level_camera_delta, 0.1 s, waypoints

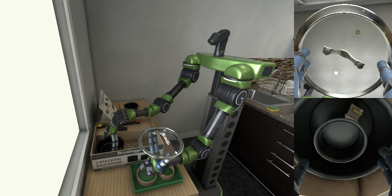R -236 652 708, -21 95 -21, 71 0 -70, 124, tips 0 -71 146, 12 70 146, -12 70 146. L 67 403 445, 0 -100 0, 41 0 -91, 122, tips 0 72 147, 12 -67 149, -12 -68 149. Base. Camera 768, 1 40 92, 100 -3 0

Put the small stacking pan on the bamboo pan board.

R496547502500499500499t500500500i500500500m500500500 L500499501501501501504t500527484i500477489m500477489 B500500500
